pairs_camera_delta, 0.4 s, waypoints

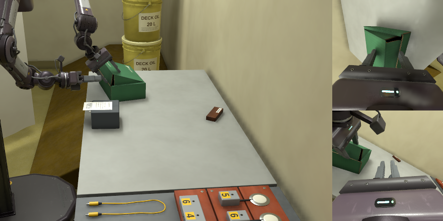R -283 -132 1708, 93 -7 35, 35 -11 -93, 16. L -248 -161 1880, 52 66 55, -78 63 -2, 65. Base. Camera 776, 3 -90 -43

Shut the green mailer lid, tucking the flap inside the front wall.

R: position x=-25 y=+10 z=-26 rotation rx=-15.2 ry=+1.9 rz=-6.9 grip=+14 | L: position x=-9 y=+4 z=-2 rotation rx=-6.9 ry=-7.5 rz=+15.1 grip=+8 | base forward=+0 left=+0 turn_left=+0.0
